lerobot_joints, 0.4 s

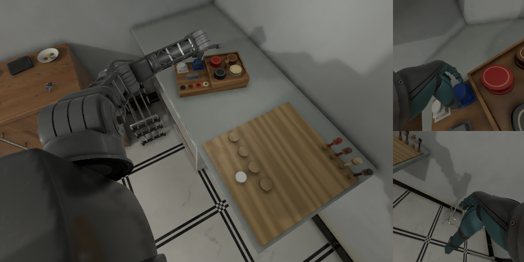R joints -54 54 47 131 58 -57 14, 367 -465 928, 0 0 -100, 100 0 0, 96, tips 15 -12 123, 21 106 124, 4 106 125, -13 107 122. L joints -2 56 11 76 20 -76 73, 416 754 835, 1 1 -100, -8 -100 -1, 25, tips 0 -20 124, 28 -73 126, 6 -45 69, -10 -42 62. Torso joints 358. Base. Head 72 64. Camera 179 59 1501, 14 42 -90, 95 -31 0
{"right_j1.pos": -54.5, "right_j2.pos": 54.3, "right_j3.pos": 46.8, "right_j4.pos": 130.6, "right_j5.pos": 58.2, "right_j6.pos": -57.2, "right_j7.pos": 14.1, "right_grip.pos": 100, "right_thumb_x.pos": 15.0, "right_thumb_y.pos": -12.1, "right_thumb_z.pos": 123.1, "right_index_x.pos": 21.1, "right_index_y.pos": 105.7, "right_index_z.pos": 124.2, "right_middle_x.pos": 4.0, "right_middle_y.pos": 106.4, "right_middle_z.pos": 125.3, "right_ring_x.pos": -12.5, "right_ring_y.pos": 106.7, "right_ring_z.pos": 121.6, "left_j1.pos": -2.2, "left_j2.pos": 56.0, "left_j3.pos": 10.7, "left_j4.pos": 76.2, "left_j5.pos": 19.8, "left_j6.pos": -75.5, "left_j7.pos": 72.9, "left_grip.pos": 26, "left_thumb_x.pos": 0.5, "left_thumb_y.pos": -19.5, "left_thumb_z.pos": 124.5, "left_index_x.pos": 28.0, "left_index_y.pos": -73.3, "left_index_z.pos": 125.5, "left_middle_x.pos": 6.4, "left_middle_y.pos": -45.1, "left_middle_z.pos": 69.2, "left_ring_x.pos": -9.9, "left_ring_y.pos": -41.8, "left_ring_z.pos": 61.7, "t1.pos": 358.0, "forward.pos": 0.0, "left.pos": 0.0, "turn_left.pos": 0.0, "pan.pos": 71.9, "tilt.pos": 64.0}

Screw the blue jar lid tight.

{"right_j1.pos": -54.5, "right_j2.pos": 54.3, "right_j3.pos": 46.8, "right_j4.pos": 130.6, "right_j5.pos": 58.2, "right_j6.pos": -57.2, "right_j7.pos": 14.1, "right_grip.pos": 100, "right_thumb_x.pos": 14.9, "right_thumb_y.pos": -12.0, "right_thumb_z.pos": 123.1, "right_index_x.pos": 21.1, "right_index_y.pos": 105.6, "right_index_z.pos": 124.3, "right_middle_x.pos": 3.9, "right_middle_y.pos": 106.3, "right_middle_z.pos": 125.3, "right_ring_x.pos": -12.6, "right_ring_y.pos": 106.7, "right_ring_z.pos": 121.6, "left_j1.pos": -2.2, "left_j2.pos": 56.0, "left_j3.pos": 10.7, "left_j4.pos": 76.2, "left_j5.pos": 19.8, "left_j6.pos": -75.5, "left_j7.pos": 72.9, "left_grip.pos": 11, "left_thumb_x.pos": 15.0, "left_thumb_y.pos": -31.7, "left_thumb_z.pos": 121.9, "left_index_x.pos": 15.6, "left_index_y.pos": -60.2, "left_index_z.pos": 122.9, "left_middle_x.pos": 6.4, "left_middle_y.pos": -45.2, "left_middle_z.pos": 68.5, "left_ring_x.pos": -9.9, "left_ring_y.pos": -41.8, "left_ring_z.pos": 61.8, "t1.pos": 358.0, "forward.pos": 0.2, "left.pos": 0.0, "turn_left.pos": 0.0, "pan.pos": 71.8, "tilt.pos": 64.0}
